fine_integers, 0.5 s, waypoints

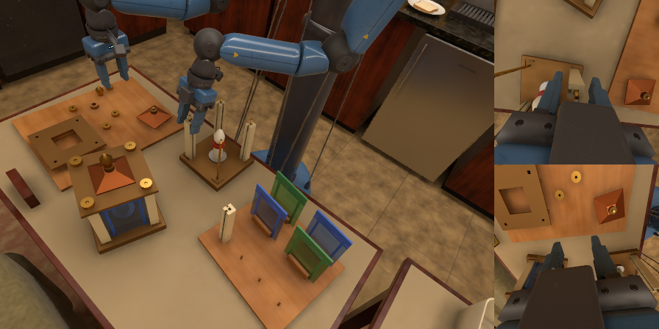R 499 -294 222, 0 0 -100, -100 1 0, 45. L 432 -79 163, 31 -1 -95, -2 -100 0, 44. Base. Camera 847 386 765, -55 -33 -77, -64 75 13
49915,-29363,22155,22048,-22330,-46,4543,43151,-7862,16256,30986,-366,4938,4377,0,0,0

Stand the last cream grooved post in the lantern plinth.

49913,-29356,22162,22048,-22330,-43,4543,45306,-3280,23004,31190,3339,4877,4377,8,8,1
